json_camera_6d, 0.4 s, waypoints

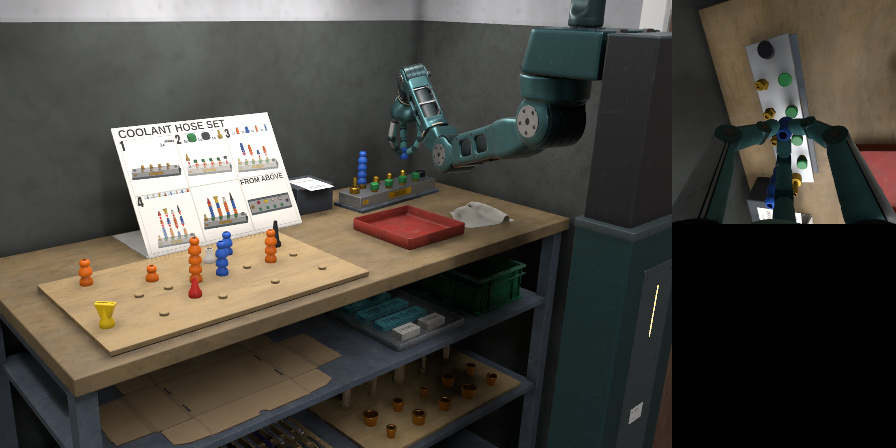R 194 -214 1978, -2 86 50, 3 50 -86, 13, tips 0 -15 151, 13 7 152, -13 7 152. Base. Camera 548, 2 -95 -31
{"arm": {"position": [0.194, -0.214, 1.978], "rotation": [0.999, -0.003, 0.039, 0.035, 0.504, -0.863], "gripper": 0.013, "thumb": [0.000, -0.015, 0.151], "index": [0.013, 0.007, 0.152], "middle": [-0.013, 0.007, 0.152]}, "base": [0.000, 0.000, 0.000]}

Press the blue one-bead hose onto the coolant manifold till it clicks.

{"arm": {"position": [0.160, -0.198, 2.018], "rotation": [0.981, -0.041, 0.188, 0.182, 0.510, -0.841], "gripper": 0.021, "thumb": [0.000, 0.009, 0.137], "index": [-0.021, -0.010, 0.124], "middle": [0.021, -0.011, 0.125]}, "base": [0.000, 0.000, 0.000]}
